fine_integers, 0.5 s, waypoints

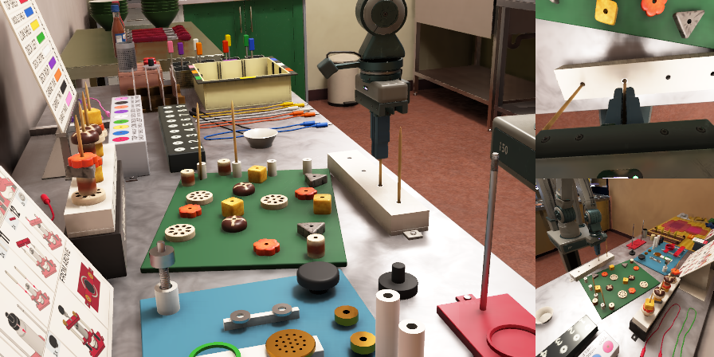R 427 17 98, -1 0 -100, 12 -99 0, 4. Base. Camera 690 975 422, -7 -93 -35, -99 10 -5
42666,1655,9791,-31321,-1853,77,388,0,0,0

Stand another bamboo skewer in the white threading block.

42667,1655,9785,-31322,-1859,72,2988,2,0,-1
